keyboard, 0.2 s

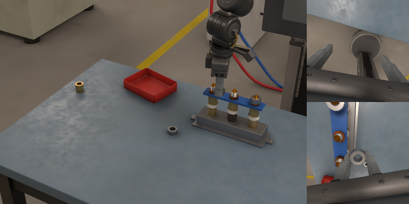R 193 826 1311, 1 100 0, -21 0 -98, 32. L 642 734 1357, 0 100 0, -89 0 46, 110. Base. Camera 1851, 0 55 83, 100 1 0

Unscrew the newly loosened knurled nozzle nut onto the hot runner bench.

R> a22 f23 s12 e24 x6
